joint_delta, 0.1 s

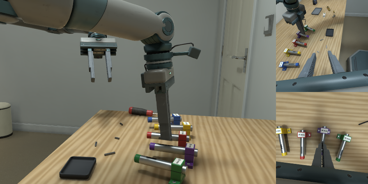R joints 83 -1 -93 43 -99 78 -121, 796 7 869, 14 -3 -99, -23 -97 -1, 3. L joints 78 65 -85 112 108 -47 -37, 588 220 977, 21 -68 -70, -96 -30 0, 44. Torso joints 710. Camera 755 -579 1088, -5 98 -19, 100 6 2

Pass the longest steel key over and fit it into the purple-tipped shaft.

R498498500495500498497497
